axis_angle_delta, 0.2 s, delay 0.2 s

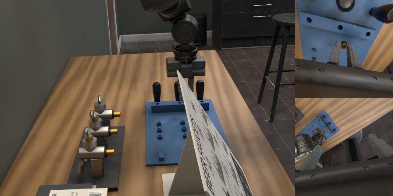R 457 19 511, 0 0 -100, 0 -100 0, 110. L 381 226 68, 0 0 -100, -93 -37 0, 16. Camera 67 1291 552, 35 -85 -40, -93 -36 -5

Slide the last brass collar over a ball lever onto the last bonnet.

right position: 0.0 0.0 0.0
left position: 5.6 5.9 5.5; rotation: 0.31 0.72 0.63 0.2; gripper: 1.0
